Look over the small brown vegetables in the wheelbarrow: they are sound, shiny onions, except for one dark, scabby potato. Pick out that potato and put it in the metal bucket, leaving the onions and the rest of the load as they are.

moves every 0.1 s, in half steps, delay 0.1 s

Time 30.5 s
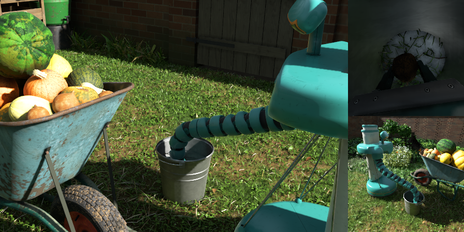C522 R513776688505600495534503594060e550683665

hold
hold
R500502498
R500506500
R500510498
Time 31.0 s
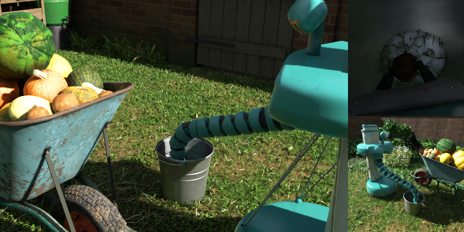C522 R513777688505600495534503594060e549684665

R502510500
R502510498
R502508500e493514485
R502496500e502502504
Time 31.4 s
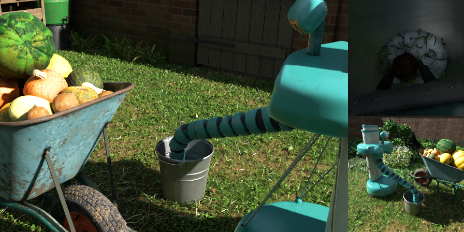C522 R513779688505600495534503594060e548685663

hold
R502496498
R500498496
R502496502
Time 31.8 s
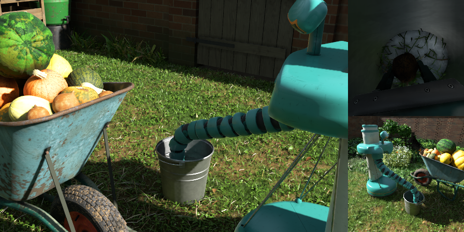C522 R513779688505600495533503594060e548685663

hold
R502498500500500500522
hold
hold
